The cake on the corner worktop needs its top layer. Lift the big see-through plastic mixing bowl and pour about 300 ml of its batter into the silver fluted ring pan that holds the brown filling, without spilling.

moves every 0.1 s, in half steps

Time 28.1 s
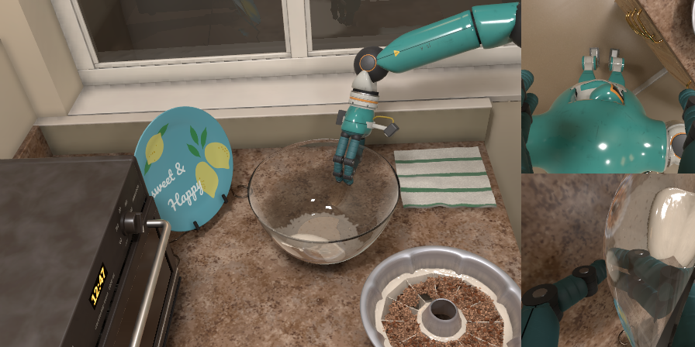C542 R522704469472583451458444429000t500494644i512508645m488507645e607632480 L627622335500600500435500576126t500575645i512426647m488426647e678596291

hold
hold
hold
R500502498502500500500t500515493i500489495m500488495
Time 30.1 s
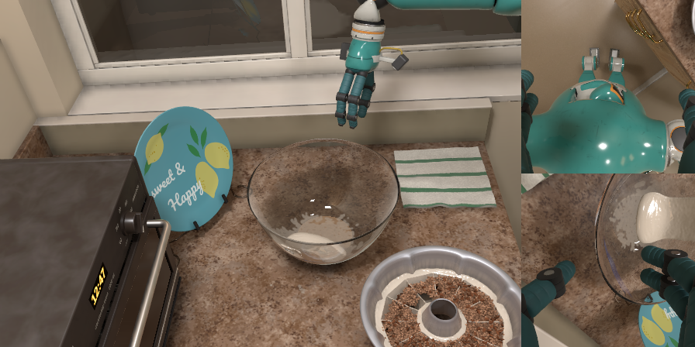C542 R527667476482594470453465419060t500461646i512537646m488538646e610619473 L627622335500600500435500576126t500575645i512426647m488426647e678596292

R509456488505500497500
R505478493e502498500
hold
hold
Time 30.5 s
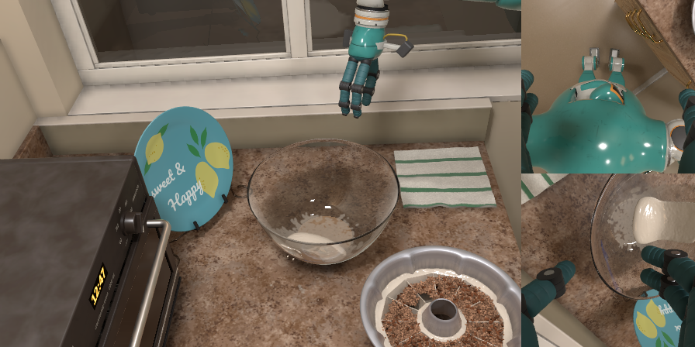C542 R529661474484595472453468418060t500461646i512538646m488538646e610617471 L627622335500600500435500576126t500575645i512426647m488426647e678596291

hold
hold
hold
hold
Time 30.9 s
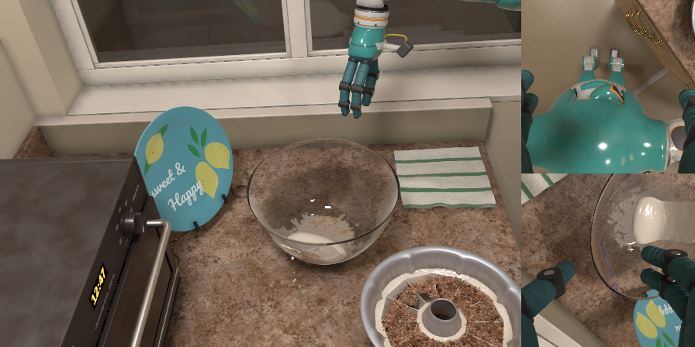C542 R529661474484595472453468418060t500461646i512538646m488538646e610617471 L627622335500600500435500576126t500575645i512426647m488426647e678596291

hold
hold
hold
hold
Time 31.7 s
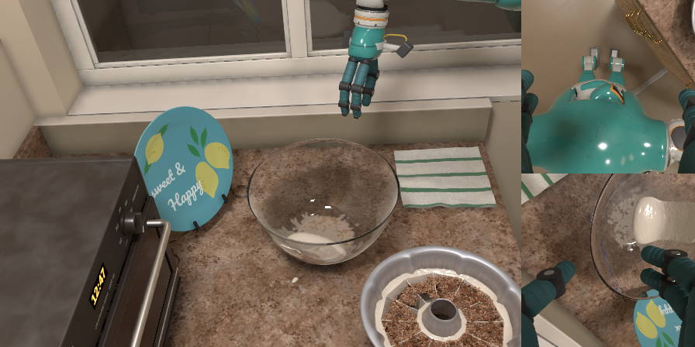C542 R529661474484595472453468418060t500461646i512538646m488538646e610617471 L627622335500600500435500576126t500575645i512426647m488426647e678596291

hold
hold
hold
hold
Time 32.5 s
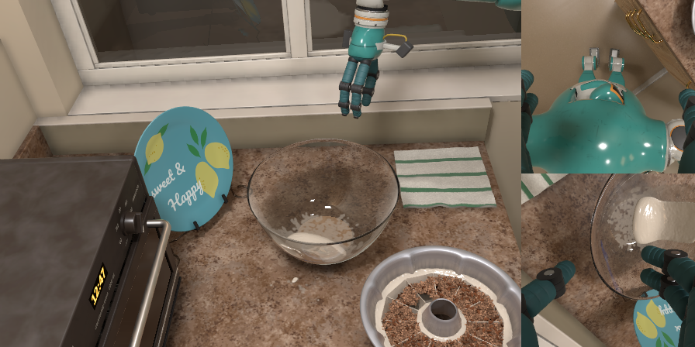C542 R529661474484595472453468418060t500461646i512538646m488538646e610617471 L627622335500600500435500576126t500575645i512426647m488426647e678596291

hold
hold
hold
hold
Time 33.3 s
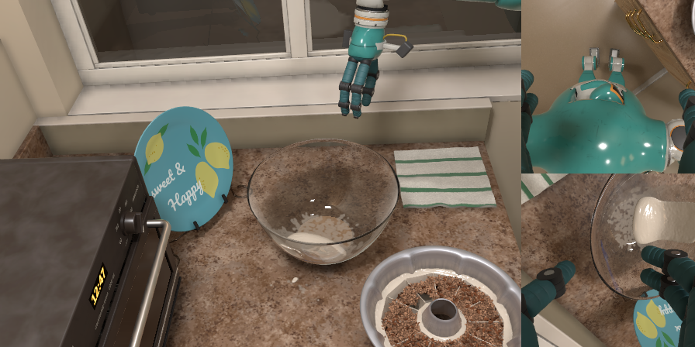C542 R529661474484595472453468418060t500461646i512538646m488538646e610617471 L627622335500600500435500576126t500575645i512426647m488426647e678596291

done
